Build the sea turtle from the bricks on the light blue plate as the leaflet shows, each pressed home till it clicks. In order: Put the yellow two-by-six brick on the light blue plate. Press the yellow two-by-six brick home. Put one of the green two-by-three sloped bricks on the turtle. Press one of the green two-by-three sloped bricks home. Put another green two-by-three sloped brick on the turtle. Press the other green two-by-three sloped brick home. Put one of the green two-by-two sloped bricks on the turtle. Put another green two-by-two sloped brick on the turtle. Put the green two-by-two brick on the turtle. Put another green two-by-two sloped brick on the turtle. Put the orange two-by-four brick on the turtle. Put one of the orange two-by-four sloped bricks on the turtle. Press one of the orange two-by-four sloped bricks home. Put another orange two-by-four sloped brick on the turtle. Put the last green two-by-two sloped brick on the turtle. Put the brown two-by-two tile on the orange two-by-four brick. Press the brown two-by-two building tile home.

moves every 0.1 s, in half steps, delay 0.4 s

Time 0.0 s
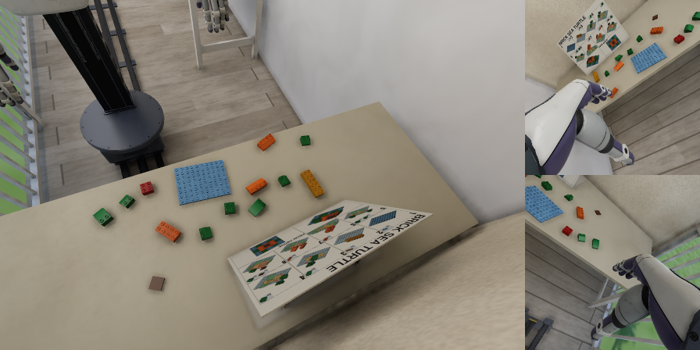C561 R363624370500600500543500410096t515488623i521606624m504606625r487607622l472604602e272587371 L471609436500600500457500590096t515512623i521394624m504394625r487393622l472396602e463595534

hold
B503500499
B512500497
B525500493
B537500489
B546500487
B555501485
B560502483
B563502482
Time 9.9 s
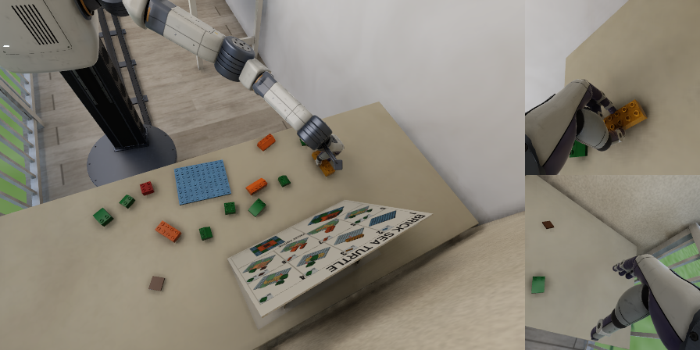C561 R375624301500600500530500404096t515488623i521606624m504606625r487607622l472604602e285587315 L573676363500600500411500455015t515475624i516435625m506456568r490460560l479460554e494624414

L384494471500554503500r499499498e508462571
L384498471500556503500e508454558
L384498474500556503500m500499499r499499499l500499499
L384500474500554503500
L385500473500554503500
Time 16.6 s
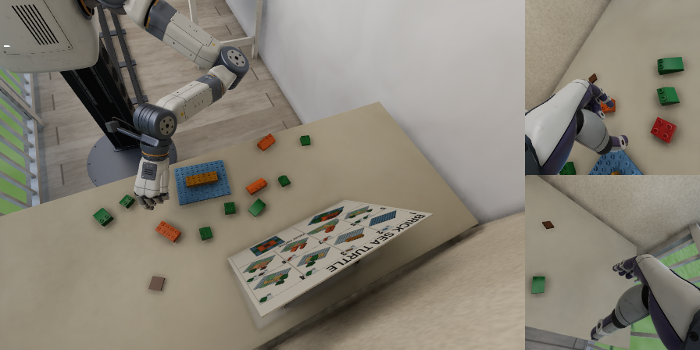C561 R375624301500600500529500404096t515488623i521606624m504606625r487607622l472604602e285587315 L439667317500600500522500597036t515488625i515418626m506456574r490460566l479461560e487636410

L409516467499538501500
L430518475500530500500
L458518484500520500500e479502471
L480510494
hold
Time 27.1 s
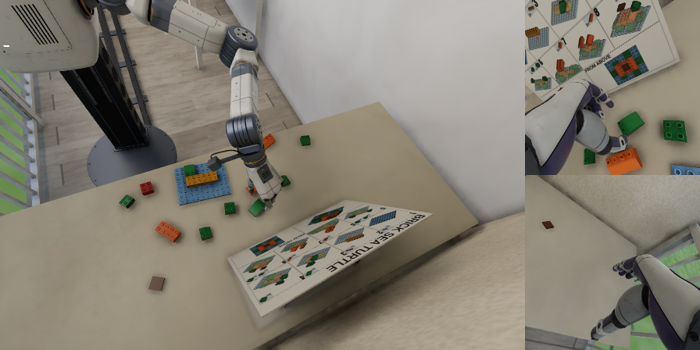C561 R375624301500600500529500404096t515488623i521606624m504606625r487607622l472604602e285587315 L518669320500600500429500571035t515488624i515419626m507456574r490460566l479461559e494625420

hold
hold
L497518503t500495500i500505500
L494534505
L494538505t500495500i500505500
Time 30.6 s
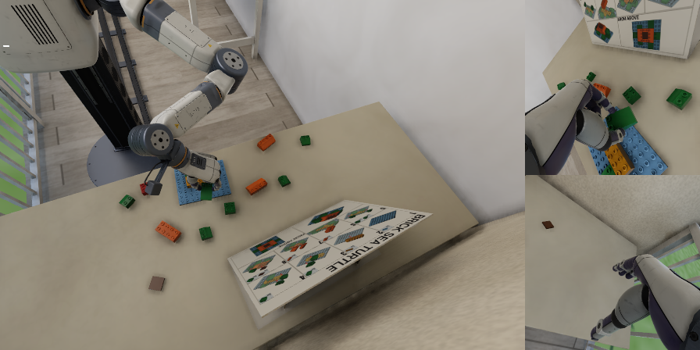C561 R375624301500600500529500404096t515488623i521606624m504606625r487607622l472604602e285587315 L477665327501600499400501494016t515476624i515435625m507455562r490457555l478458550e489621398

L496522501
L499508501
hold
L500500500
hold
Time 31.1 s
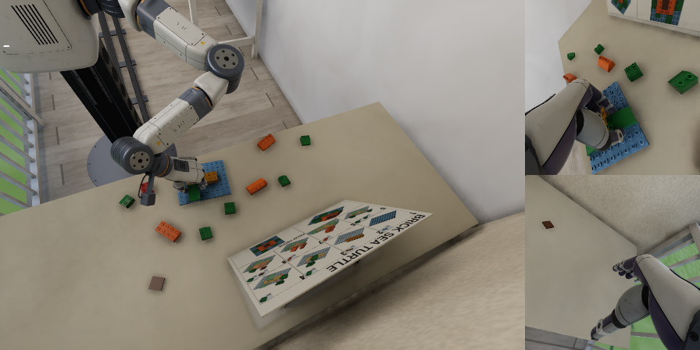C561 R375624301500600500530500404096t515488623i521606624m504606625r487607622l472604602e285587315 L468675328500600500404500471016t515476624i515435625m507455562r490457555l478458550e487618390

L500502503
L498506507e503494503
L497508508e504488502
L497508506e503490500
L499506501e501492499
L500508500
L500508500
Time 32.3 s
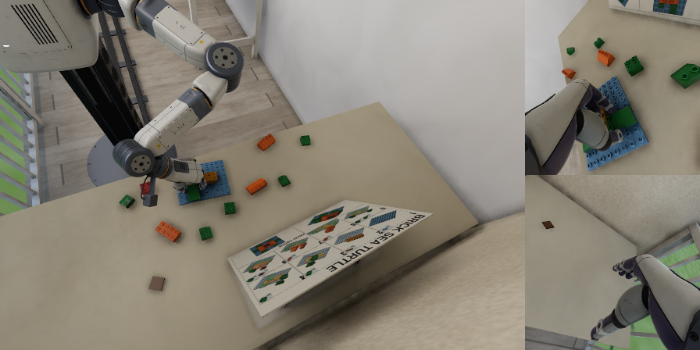C561 R375624301500600500530500404096t515488623i521606624m504606625r487607622l472604602e285587315 L468677330500600500404500471016t515476624i515435625m507455562r490457555l478458550e487616390

L501498501t501493499i501507499e502486496
Lt500501500i500499500e504482499
L501494499t500503500i500497500
L500482500t500504500i500495500e503482497
L503470500t500513499i500484499m500501504r500502504l500501503e506468497
L517472504t500511500i500486500m500501506r500501503e510462505
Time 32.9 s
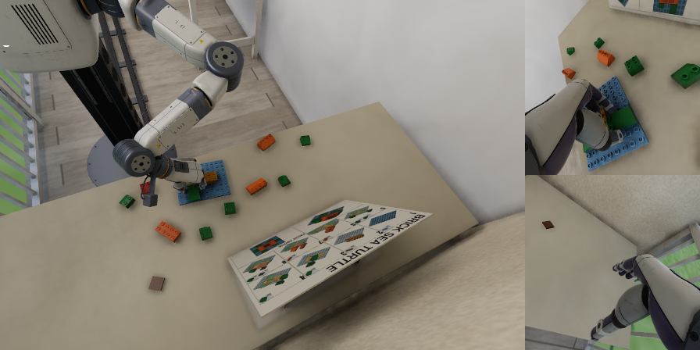C561 R375624301500600500529500404096t515488623i521606624m504606625r487607622l472604602e285587315 L468677330500600500404500471017t515477625i515434626m507455562r490457555l478458550e488614390

L534480504t500506500i500491500m500500507r500502507l501502506
L544492506i500498500m499500506r500501504l501501503
L542504505m499500506
L527516503r500500502l500500502
L511526500r500500502
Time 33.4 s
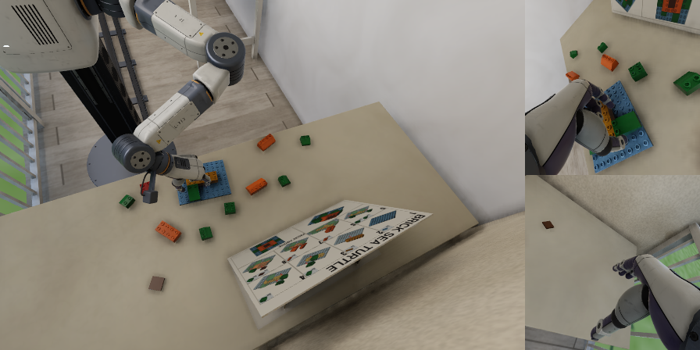C561 R375624301500600500529500404096t515488623i521606624m504606625r487607622l472604602e285587315 L471672330500600500404500471037t515489624i515418626m507456568r490459559l478460554e490608391

L501528499r500500502
L500524500r500500502l500500502
L500528503r500500502
L501532504l501500501
L500528503l501500501
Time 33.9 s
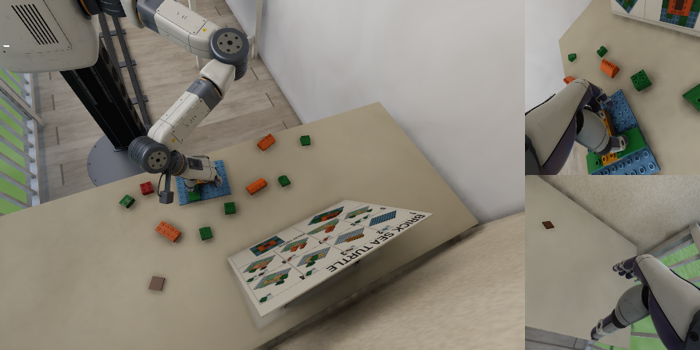C561 R375624301500600500529500404096t515488623i521606624m504606625r487607622l472604602e285587315 L477675330500600500404500471036t514488624i515419625m506456574r490459564l478461558e491608394

hold
Lt501501501
L501528504
Lt502501501
L501508504503504494500
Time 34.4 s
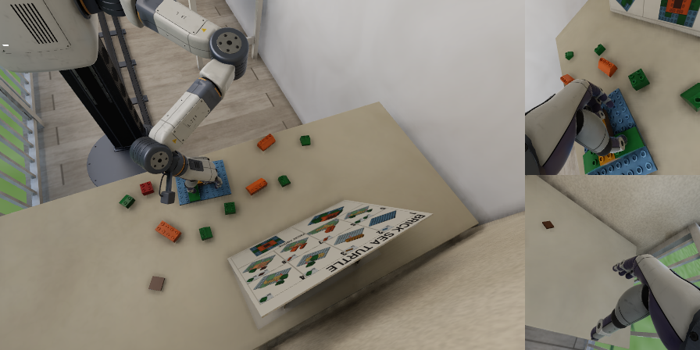C561 R375624302500600500530500404096t515488623i521606624m504606625r487607622l472604602e285587315 L477676330498600498405498470035t514487624i515419625m506456574r490459566l479461560e491609394

L501476504503506494500e503482500
L520448506503520494500t501501501
L552432512502538496500
L583444519500552497500t499500500
L604464524500558500500
L611480523500560500500
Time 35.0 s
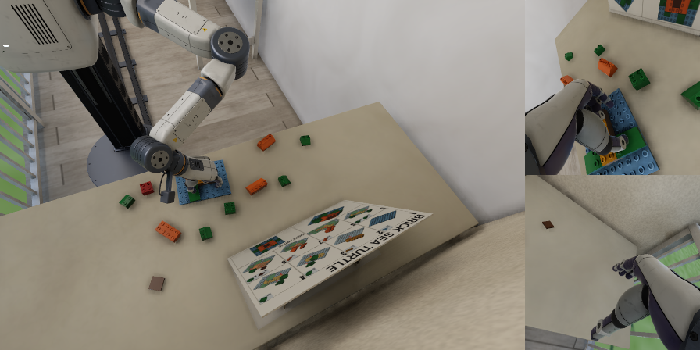C561 R375624301500600500530500404096t515488623i521606624m504606625r487607622l472604602e285587315 L477673331499600500404499473036t516488625i515419625m506456574r490459566l479461560e492606396

L614488523500562500500
L612490522499562499500
L612490524497562500500
L612492524497560500500
L614498523499560501500
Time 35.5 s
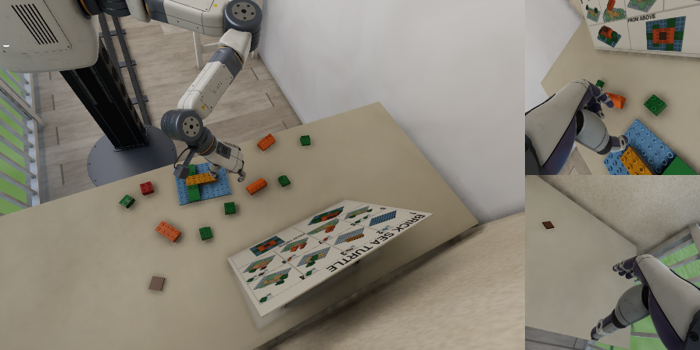C561 R375624301500600500530500404096t515488623i521606624m504606625r487607622l472604602e285587315 L499663336499600501402499518036t515488625i515419625m506456574r490459566l479461560e499600421

L607512521499560501500
L597534520497558500500
L576548514497550500500
L546552509497540500500
L520540501497526500500
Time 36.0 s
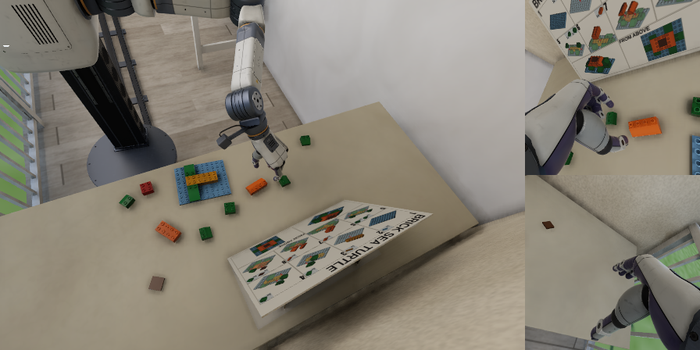C561 R375624301500600500530500404096t515488623i521606624m504606625r487607622l472604602e285587315 L527662341499600501424499565036t515488625i515419625m506456574r490459566l479461560e499598439

L506522500499512499500
hold
hold
L496518501t500495500i500505500
L493536504e502500496
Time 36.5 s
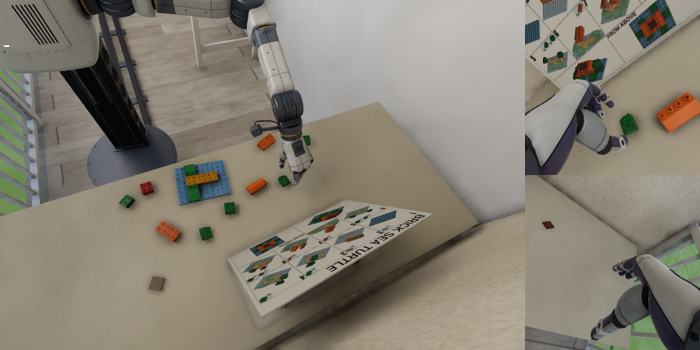C561 R375624301500600500529500404096t515488623i521606624m504606625r487607622l472604602e285587315 L540672344500600500451500587036t515488625i515419625m506456574r490459566l479461560e499600438

L494538503i500505500e502500490
L497526500t500496500i500505500
L499516499t500496500i500505500
Lt500496500i500505500
Lt500495500i500505500
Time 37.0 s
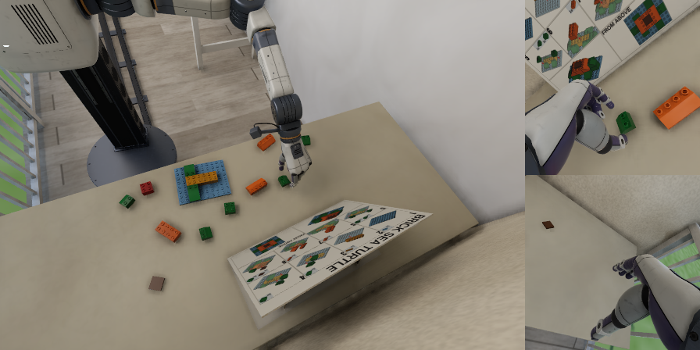C561 R375624301500600500530500404096t515488623i521606624m504606625r487607622l472604602e285587315 L539676344500600500452500587030t515484625i515423625m506456574r490459566l479461560e500600438

Lt500495500i500505500
Lt500495500i500505500
Lt500495500i500505500
Lt500498500i500506500
Lt500493498i501507498l500500499
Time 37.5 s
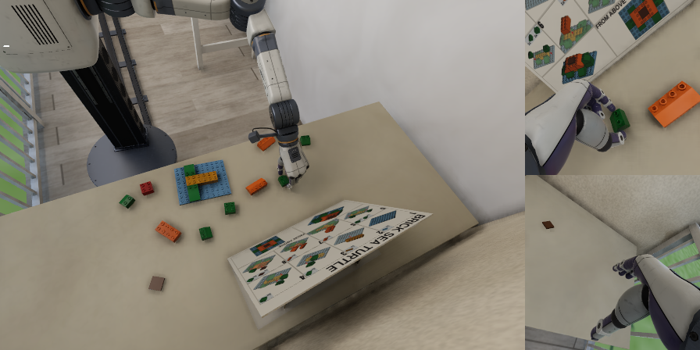C561 R375624301500600500530500404096t515488623i521606624m504606625r487607622l472604602e285587315 L539679344500600500452500587021t515478625i515429626m506456574r490459566l479461560e500600437

Lt501486496i502514496m500500497r500500497l500500497
L500502500t501479494i502519494
Li502518494m500500497r500500497
Lt502480494i503519494m500500497r500500497l501499498
Lm500500497l501499498
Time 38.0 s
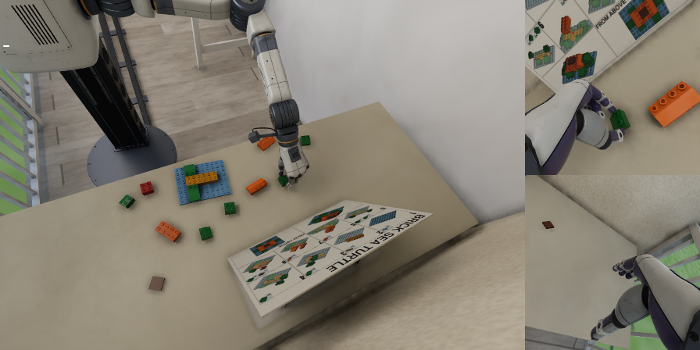C561 R375624301500600500530500404096t515488623i521606624m504606625r487607622l472604602e285587315 L539679344500600500452500587016t515476625i516433626m506456574r490459566l479461559e500600437

L496484501500492500500i503519494m500500497r500500497l501499498
L490458501500480500500m500500497r500500497l500500498
L473434503500466500500
L446428506500454500500m500500497r500499497l500500498
L420436508500446500500
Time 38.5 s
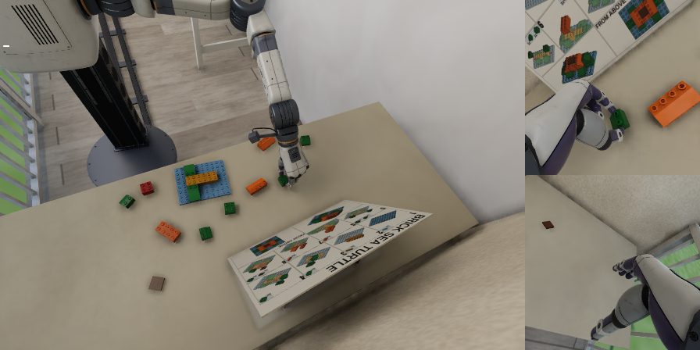C561 R375624301500600500529500404096t515488623i521606624m504606625r487607622l472604602e285587315 L539679344500600500451500587015t515474624i516433625m506456569r490459561l479460555e500600437

L405452509500442500500m500500497l500499498
L396466509500440500500
L393476511500442500500m500499498r500499499
L391480511503442500500
L389484512503442500500
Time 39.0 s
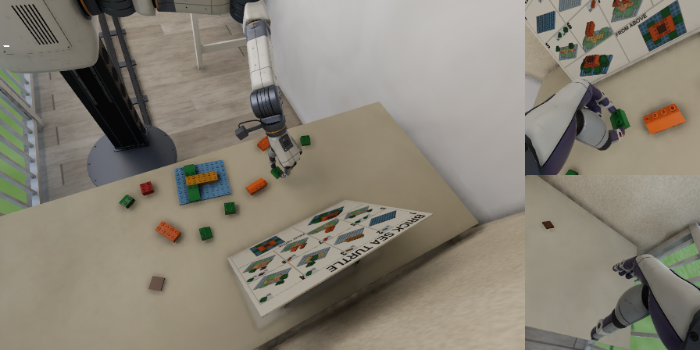C561 R375624301500600500530500404096t515488623i521606624m504606625r487607622l472604602e285587315 L527664346500600500424500566015t515474624i516433625m506456565r490459557l479459552e499598443

L388486511501442501500e505496420
L388492511503442503500
L395508510504444502500
L403536510504444502500
L426562508504450502500
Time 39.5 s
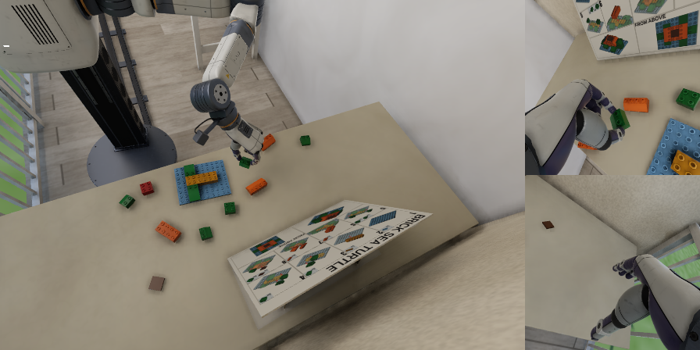C561 R375624301500600500529500404096t515488623i521606624m504606625r487607622l472604602e285587315 L501658348501600499402501521015t515474624i516433625m506455562r490458556l478459551e500598432

L459578505503464503500
L486574502501480501500
L496556501
L499532501
L500514500
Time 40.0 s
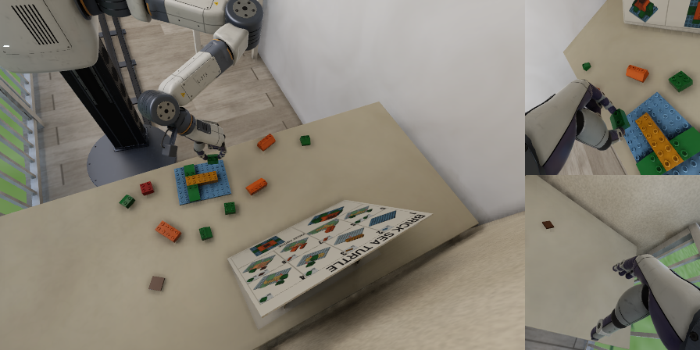C561 R375624301500600500529500404096t515488623i521606624m504606625r487607622l472604602e285587315 L479665351501600499403501476015t515474624i516433625m506455562r490458556l478459551e498603412

L500504500501500501500
hold
hold
L502504496500498500500
L502506490500496500500
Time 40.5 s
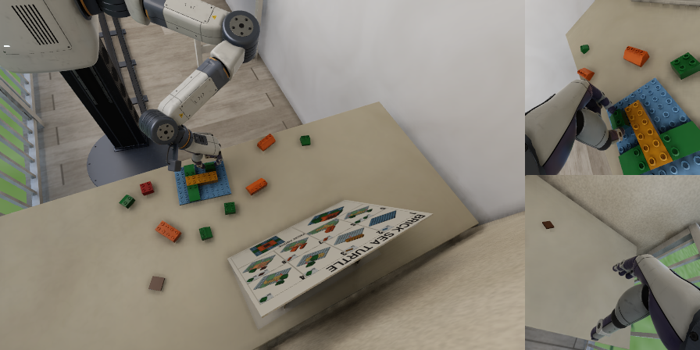C561 R375624301500600500530500404096t515488623i521606624m504606625r487607622l472604602e285587315 L478675351500600500405500470015t515474624i516433625m506455562r490458556l478459551e497606410

L500508492
L500508497
L501508501
L501508501
L501510501
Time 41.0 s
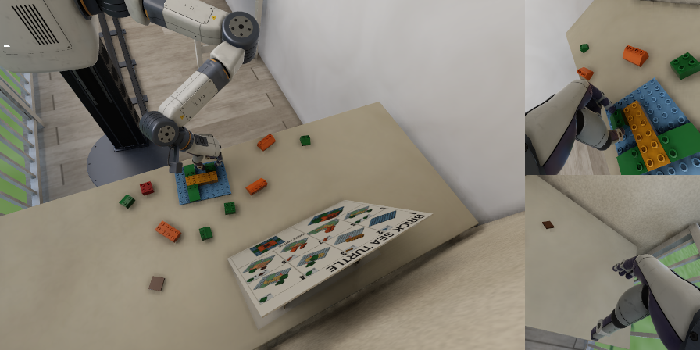C561 R375624301500600500529500404096t515488623i521606624m504606625r487607622l472604602e285587315 L478676350500600500405500469015t515474624i516433625m506455562r490458556l478459551e496607408

L501514501
L501516501
L501520501
hold
hold
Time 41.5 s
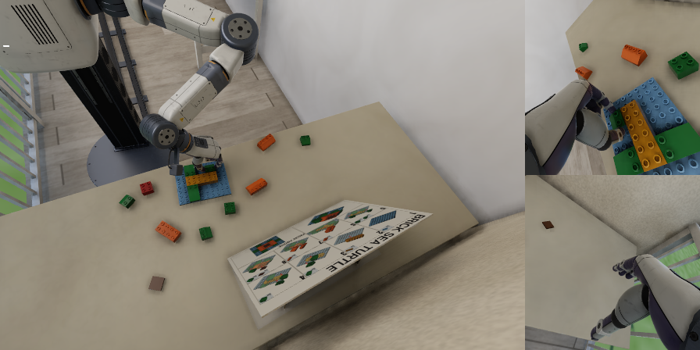C561 R375624301500600500529500404096t515488623i521606624m504606625r487607622l472604602e285587315 L478677349500600500405500468015t515474624i516434625m506455562r490458556l478459551e496607408

hold
L500506503
L501498501e500490497
L501498499e501490499
L501498499500502500500
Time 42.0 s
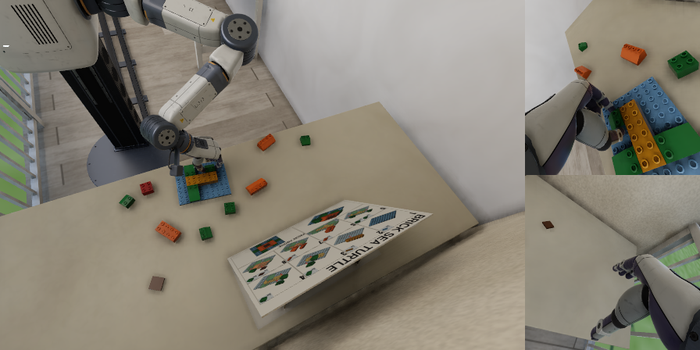C561 R375624301500600500530500404096t515488623i521606624m504606625r487607622l472604602e285587315 L478678349500600500405500468015t515474624i516434625m506455562r490458556l478459551e496608408

L500500500
L500502500
L500506500t503480495r499499499
L500508500
L500510500
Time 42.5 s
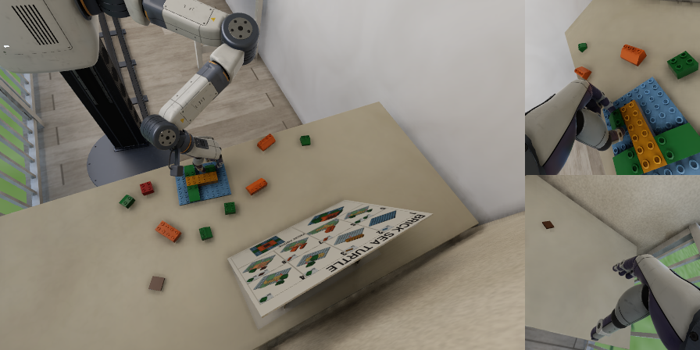C561 R375624301500600500529500404096t515488623i521606624m504606625r487607622l472604602e285587315 L478677349500600500405500469015t515475624i516434625m506455562r490458556l478459551e496606408

L500512500
L500516500
L500518500
hold
hold
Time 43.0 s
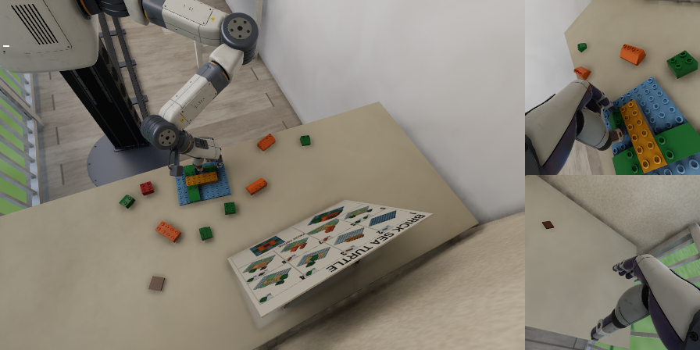C561 R375624301500600500530500404096t515488623i521606624m504606625r487607622l472604602e285587315 L478678349500600500405500469015t516474624i516434625m506455562r489457556l478459551e496607408

L500506500t502490498i501510498
L500500500t500501500i500501500
L500498500t500502500i500498500
L500494500t500504500i500496500
L500466500t500510500i500489500m500501503r500501502l500501502
L506436503t500513500i500487500m500501506r501503503l500501504
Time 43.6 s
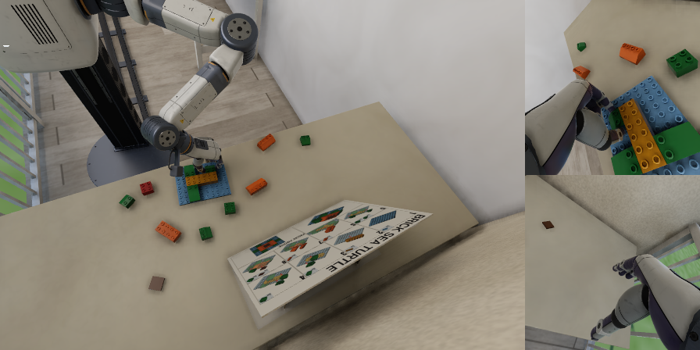C561 R375624301500600500530500404096t515488623i521606624m504606625r487607622l472604602e285587315 L478678349500600500405500469016t516475624i516433625m506455562r489457556l478459551e496607408

L526418511500502500500t500509500i500491500m500500507r500502506l500501503
L551422523m500500506r500501504l501501505
L581444537500502500500m500500506l501501504
L597472544r500500502l501501504
L607492548500502500500t500499500r500500502
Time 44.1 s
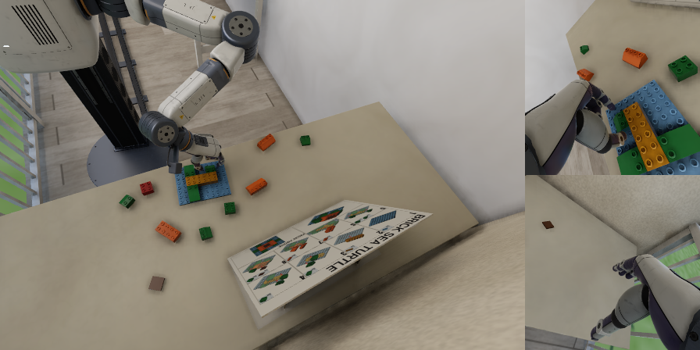C561 R375624301500600500529500404096t515488623i521606624m504606625r487607622l472604602e285587315 L479670350500600500405500469033t515486624i515421626m506456567r490459558l478460554e498604411

L607504548r500500502
L607508551500502500500r500500502
L606508550r500500502
L606506550499502499500r500500502
L607508548500504497500
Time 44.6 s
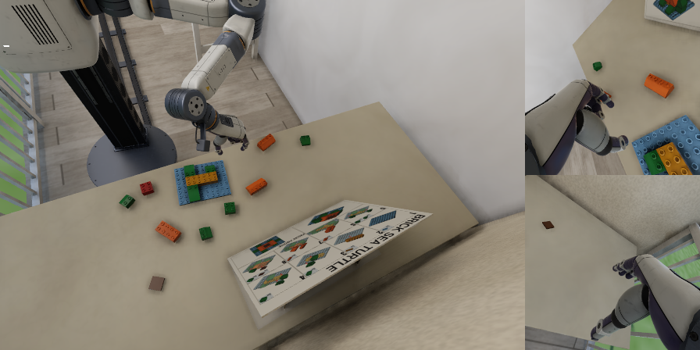C561 R375624301500600500530500404096t515488623i521606624m504606625r487607622l472604602e285587315 L500661359500600500404500471036t515488624i515419626m506456574r490460563l479461559e500599432

L608508550m500500501
L608508550
L607508548500502500500
L607510548
L603518547499502499500
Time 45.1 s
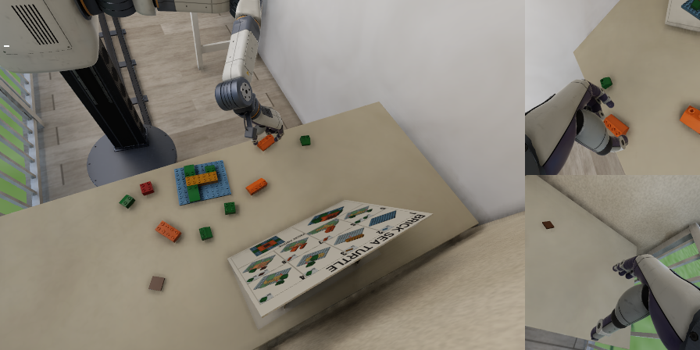C561 R375624301500600500530500404096t515488623i521606624m504606625r487607622l472604602e285587315 L527663372500600500404500473035t515488624i515419626m506456574r490460566l479461559e498598448

L594528543499502499500
L571536533
L542540519
L517528506
hold
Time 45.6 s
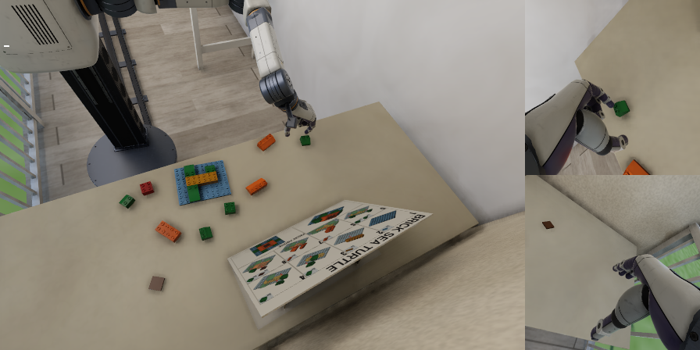C561 R375624301500600500530500404096t515488623i521606624m504606625r487607622l472604602e285587315 L553666384500600500403500475035t515488624i515419626m506456574r490460566l479461559e497597452

hold
hold
hold
L497518497t500495500i500505500
L493534495500502500500
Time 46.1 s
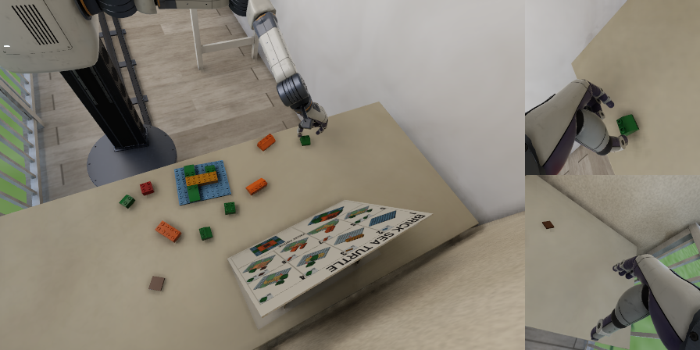C561 R375624301500600500529500404096t515488623i521606624m504606625r487607622l472604602e285587315 L561672387500600500403500475035t515488624i515419626m506456574r490460566l479461559e497598451

L494538497t500495500i500505500
L497528500t500496500i500505500
L500516500t500496500i500505500
L500508500t499496500i499505500
Lt499496500i499506500
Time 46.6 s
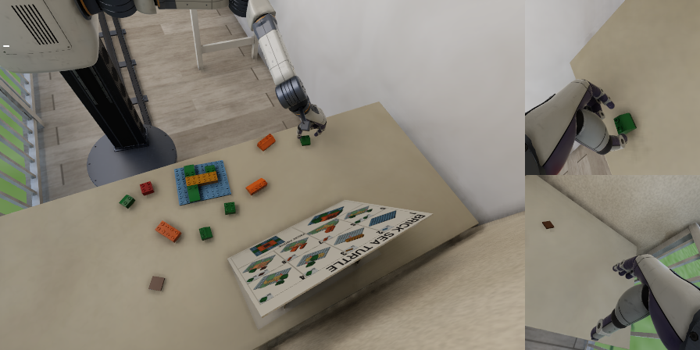C561 R375624301500600500529500404096t515488623i521606624m504606625r487607622l472604602e285587315 L560676387500600500403500476029t515484624i515423626m506456574r490460566l479461559e498598449

Lt500496500i500506500
Lt500496500i500506500
Lt500496500i500507500
Lt500497499i500505498
Lt501489497i502512496m500500497r500500498l500500498
